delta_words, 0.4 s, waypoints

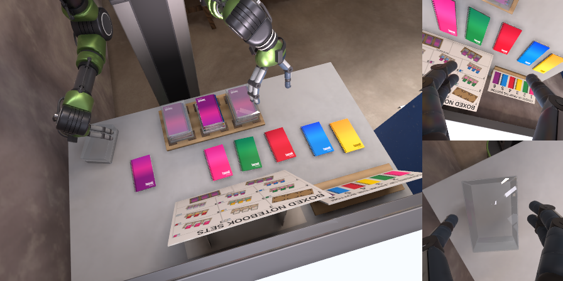R -489 790 384, 1 97 25, 100 0 -5, 111, tips 0 -65 146, 12 63 147, -12 63 147. L 149 620 436, 13 88 -45, 87 12 47, 107, tips 0 62 145, 12 -62 147, -12 -62 147. Base. Camera 881, -5 91 40, 100 6 0

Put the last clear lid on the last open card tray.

R left 3 down 38 near 5 tipaway 0 open 1t500500500i500499500m500499500 L down 1 tipaway 0t500500500i500500500m500500500 B500500500
